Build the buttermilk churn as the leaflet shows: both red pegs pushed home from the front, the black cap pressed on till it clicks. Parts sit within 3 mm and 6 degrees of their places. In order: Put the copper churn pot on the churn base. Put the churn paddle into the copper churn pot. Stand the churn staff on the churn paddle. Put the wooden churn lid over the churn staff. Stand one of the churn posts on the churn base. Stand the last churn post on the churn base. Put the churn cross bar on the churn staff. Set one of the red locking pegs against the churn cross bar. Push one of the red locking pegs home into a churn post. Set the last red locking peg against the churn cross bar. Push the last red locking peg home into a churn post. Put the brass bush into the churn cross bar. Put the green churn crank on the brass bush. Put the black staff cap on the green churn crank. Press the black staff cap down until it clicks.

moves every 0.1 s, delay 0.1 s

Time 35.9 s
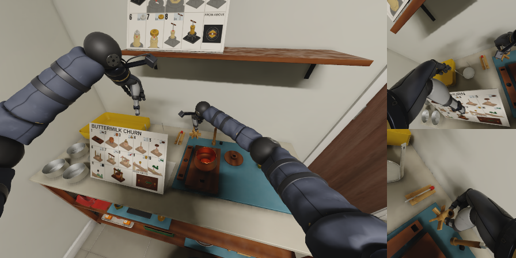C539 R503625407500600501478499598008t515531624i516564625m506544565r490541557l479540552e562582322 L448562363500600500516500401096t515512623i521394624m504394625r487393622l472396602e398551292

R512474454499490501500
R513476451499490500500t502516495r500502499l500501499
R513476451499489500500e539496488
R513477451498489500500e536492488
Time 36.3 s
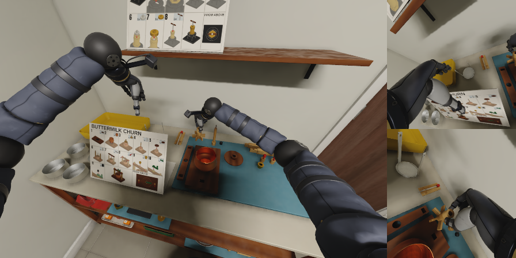C539 R508613388500600501465499594008t515531624i516564625m506545563r490542556l478541551e581582318 L448562363500600500516500401096t515512623i521394624m504394625r487393622l472396602e397551292

R513479452498489500500
R511487457499490500500
R509498464499492500500
R507512473498494500500
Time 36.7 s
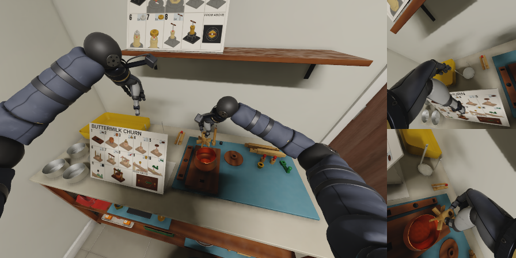C539 R514604368500600501451499587008t515531624i516564625m506545563r490543556l478541551e595580313 L448562364500600500516500401096t515512623i521394624m504394625r487393622l472396602e397551292

R504526482499496500500
R502539491499497500500
R501545497
R500538500
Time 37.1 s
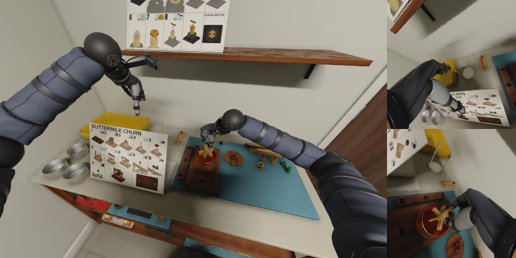C539 R516614359500600500445500583008t515531624i516564625m506545563r490543556l478541551e601585307 L448562364500600500516500401096t515512623i521394624m504394625r487393622l472396602e397551292

R500526500
R500513499
hold
hold
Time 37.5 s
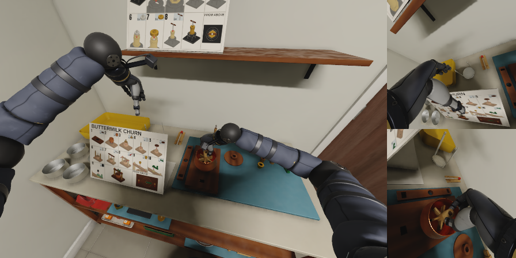C539 R516627359500600500444500583008t515531624i516564625m506545563r490543556l478541551e602590304 L448562363500600500516500401096t515512623i521394624m504394625r487393622l472396602e397551292

hold
hold
hold
R499499500
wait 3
